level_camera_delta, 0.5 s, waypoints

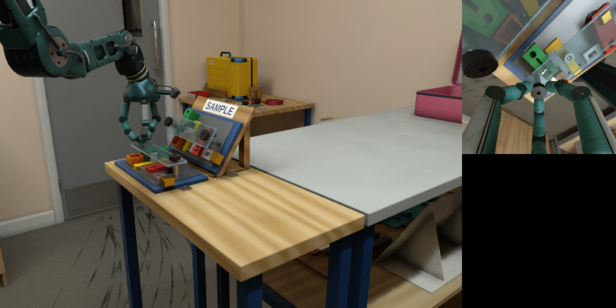R -245 265 1046, -6 99 -8, -60 -10 -79, 24, tips 0 -20 153, 18 10 152, -18 10 153. Base. Camera 1192, 0 29 96, 100 1 0

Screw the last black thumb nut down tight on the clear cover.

R500501500500619501483t500510495i489493494m514492493 B500500500
